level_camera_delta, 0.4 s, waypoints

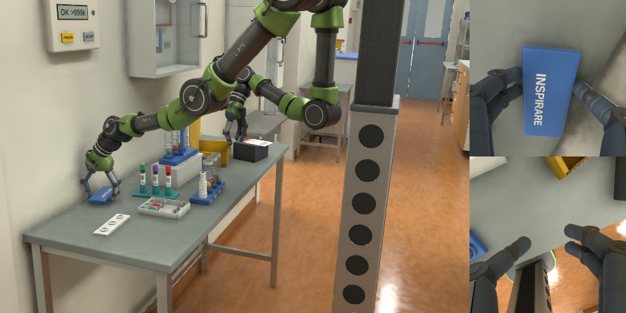R 12 453 1752, 1 99 13, 60 -11 79, 39, tips 0 -28 145, 12 27 146, -12 27 146. L -420 572 1447, 1 100 0, -99 1 12, 57, tips 0 37 146, 12 -36 147, -12 -36 147. Base. Camera 593, 1 28 96, 100 -3 0

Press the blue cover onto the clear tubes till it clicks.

R500500500500500500499t500501500i500500500m500500500 L508471497500500500481t500462486i500530492m500529492 B500500500
